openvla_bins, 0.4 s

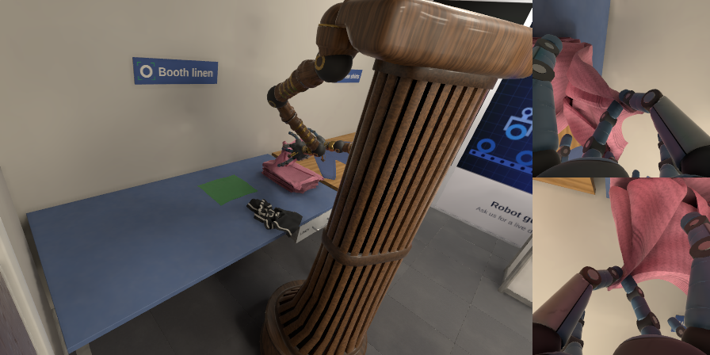R 266 -237 1928, -73 -14 67, -60 -32 -73, 0, tips 0 -10 180, 116 0 177, 2 10 180, -115 0 177. L 124 -188 1794, -64 -10 76, -70 -34 -63, 0, tips 0 9 179, 116 0 177, -3 -10 178, -116 0 177. Base. Camera 1703, 14 -87 -47

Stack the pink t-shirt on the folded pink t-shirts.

130 136 128 130 127 130 0 128 128 128 128 128 128 128 128 128 128 128 128 130 136 128 130 127 130 1 128 128 128 128 128 128 128 128 128 128 128 128 128 128 128
